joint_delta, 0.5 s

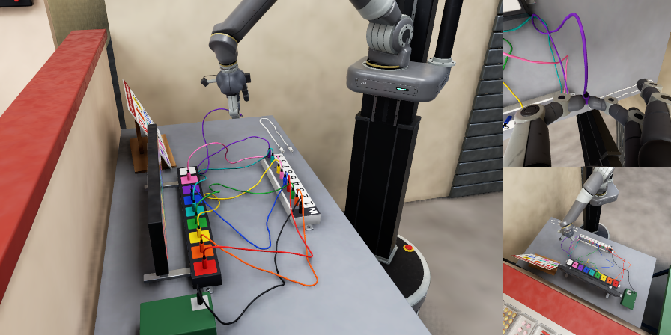R joints 21 44 -37 105 1 55 73, 332 -425 996, -27 -4 -96, -83 -49 25, 4, tips 0 -16 159, 30 95 176, 0 11 161, -30 94 176. Torso joints 878. Base. Camera 1479 369 1535, -74 -47 -48, -53 85 -1

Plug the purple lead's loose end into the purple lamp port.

R298587411429588423857496t500520486i500501500m500469477r500501500 B500500500
